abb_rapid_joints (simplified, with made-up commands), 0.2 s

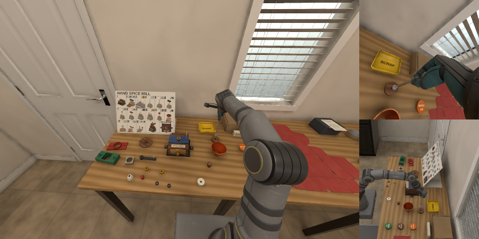R joints 17 21 22 80 -33 50 44, 594 -38 193, 1 0 -100, 88 -47 1, 0, tips 13 29 105, 14 45 106, 5 38 54. Torso joints 507. Base. Camera 26 164 631, 78 5 -63, 6 -100 0
MoveAbsJ [16.8,21.3,22.0,80.1,-33.3,50.4,44.2], v10, fine, tool0;
g_MoveTo 0.0;
Set_thumb [12.8,29.2,104.6];
Set_index [13.6,45.3,105.7];
Set_middle [5.3,37.7,54.0];
Set_torso [506.8];
Set_base [0.0,0.0,0.0];

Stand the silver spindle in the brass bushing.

MoveAbsJ [12.1,19.2,23.5,73.7,-33.2,60.8,45.7], v300, fine, tool0;
g_MoveTo 0.5;
Set_thumb [13.8,37.1,102.4];
Set_index [14.9,36.9,102.8];
Set_middle [5.3,37.7,53.9];
